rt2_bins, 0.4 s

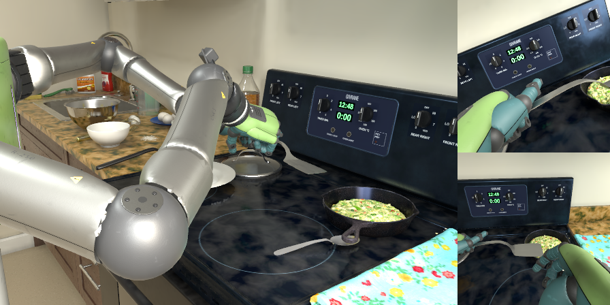R 554 80 207, -4 60 -80, 99 11 3, 40, tips 15 9 124, 15 84 125, 7 44 75, -10 41 66, -22 39 60. L 621 307 106, 44 -13 -89, -82 -47 -33, 0, tips 65 -95 80, 23 -49 64, 5 -47 61, -12 -45 58, -29 -45 58. Camera 398 -792 468, 12 95 -30, 99 -13 0

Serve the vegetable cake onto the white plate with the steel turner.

0 104 61 135 145 130 86 150 128 128 128 128 128 128 128 128 128 128 128 128 128 128 128 185 163 160 172 137 122 255 128 128 128 128 128 128 128 127 127 128 128 128 128 128 128
